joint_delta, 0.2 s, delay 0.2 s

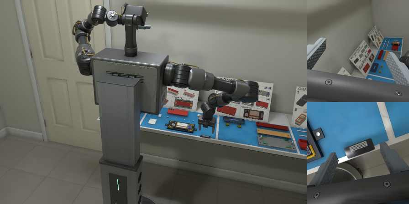R joints 58 69 -105 119 -37 -43 -51, 376 -414 58, 32 -4 -95, -13 -99 0, 77. L joints 104 35 -38 137 -64 -14 -62, 406 28 735, 46 -88 -7, -82 -39 -42, 110. Torso joints 862. Base. Camera -1124 -441 1033, 85 23 -47, 28 -96 3

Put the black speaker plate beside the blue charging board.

R448505478459656531308500 L498501500500500500499500
